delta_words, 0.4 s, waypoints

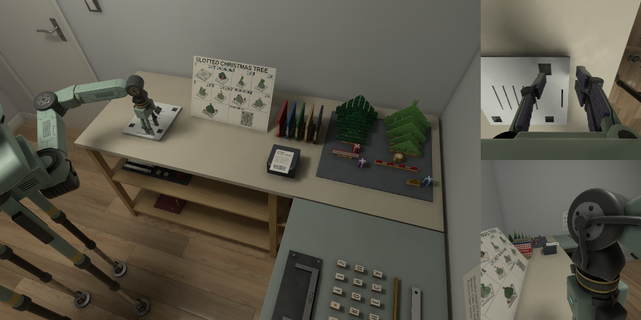R -510 1020 1065, 0 100 0, -34 0 -94, 51. Base. Camera 1097, -7 77 63, 100 9 0

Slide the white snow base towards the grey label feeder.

R down 51 away 1 tipright 1 B500500500
